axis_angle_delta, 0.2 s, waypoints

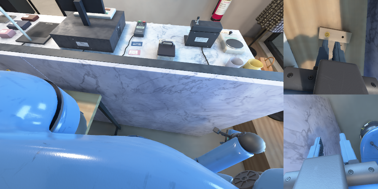R 313 -413 746, 23 -20 -95, -97 6 -25, 39. L 118 879 930, 3 17 -99, 99 -16 0, 13. Base. Head 18 60. Camera 94 21 1400, 47 15 -87, 31 -95 0

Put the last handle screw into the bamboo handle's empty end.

right position: 0.0 0.0 -0.1
left position: 0.0 0.0 -0.1
base: 0.0 0.0 0.0
head: -0.1 0.0
